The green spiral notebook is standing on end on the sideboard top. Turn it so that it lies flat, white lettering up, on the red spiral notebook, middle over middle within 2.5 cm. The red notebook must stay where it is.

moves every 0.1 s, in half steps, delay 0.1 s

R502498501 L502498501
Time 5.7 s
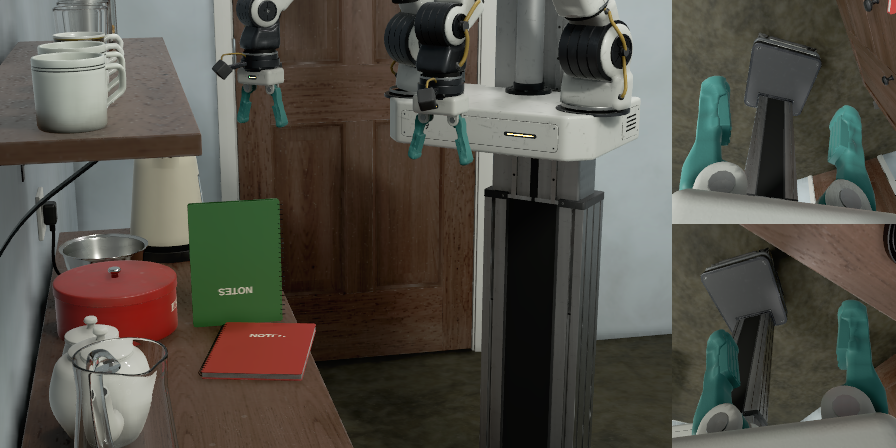C516 R464593747500600500417500556072e519495779 L536592663500600500417500556072e584502713

R501500490499504502500
R499504472499510502500
R497510448497520503500
R495516424495530507500
R494518409495536509500
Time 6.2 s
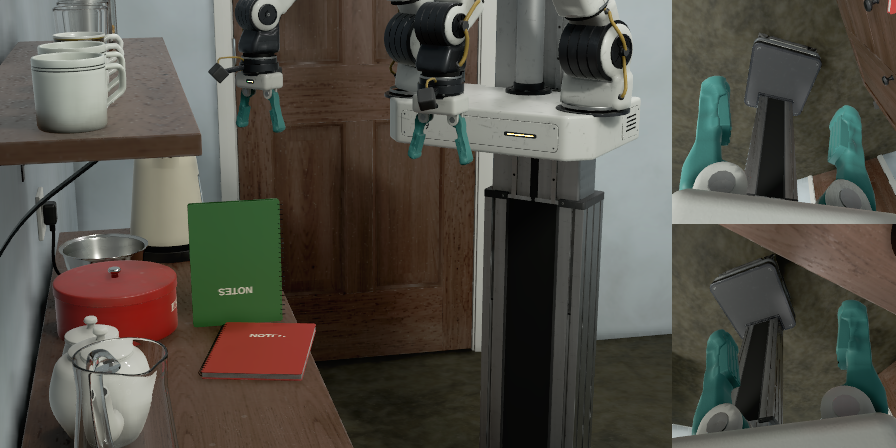C516 R463595735497600498428499569072e516496775 L536592663500600500417500556072e584502713

R493518400495538509500
R493518400495538509500
R494518398495538509500
R493518400493538508500
R493520400493540508500
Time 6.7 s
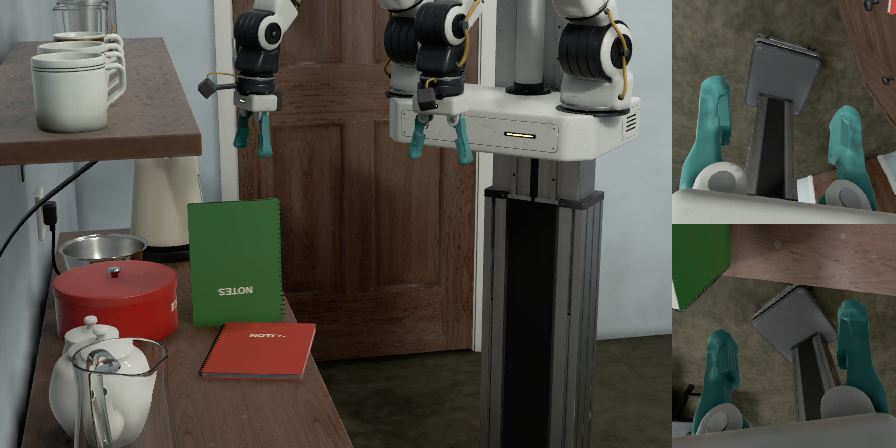C516 R461600712490600497452498588072e510504761 L536592662500600500417500556072e584502713

R492522402493540508500
R493522404495536509500
R494522421495530509500
R495520447495522507500
R497514471496514505500
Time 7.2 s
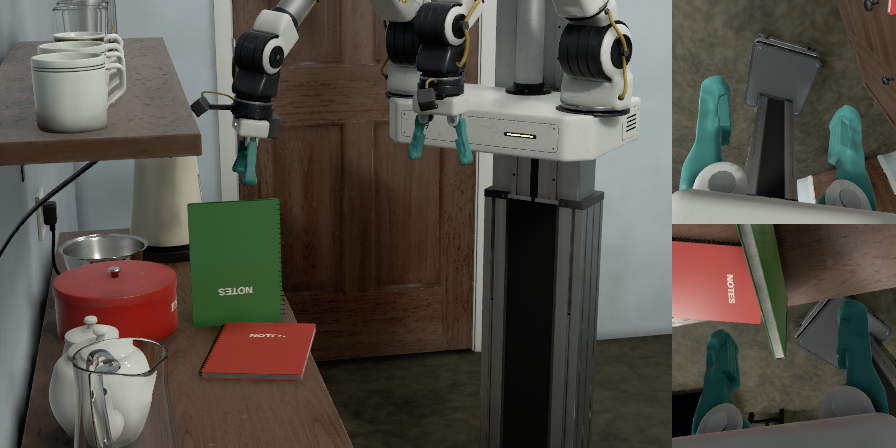C516 R459606690484599497479499598072e509515746 L536592662500600500417500556072e584502713

hold
hold
hold
hold
hold
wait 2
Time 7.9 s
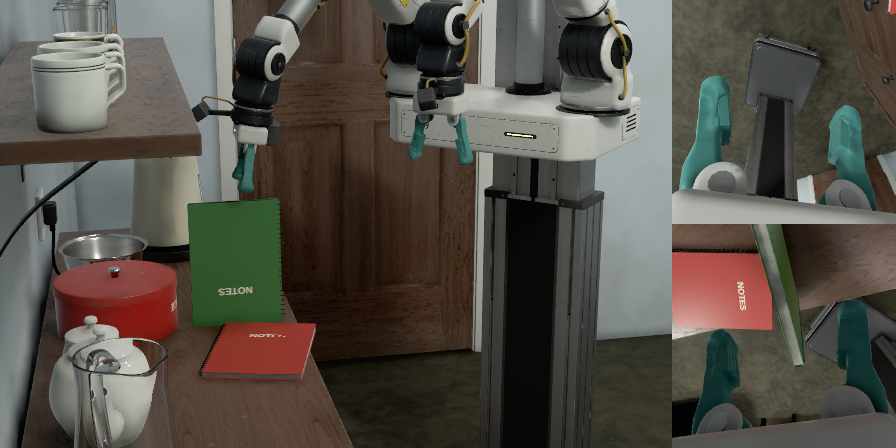C516 R459607689483598497481500598072e509516745 L536592662500600500417500556072e584502713

R503496503
hold
hold
hold
R498514499500500500473
R494530498
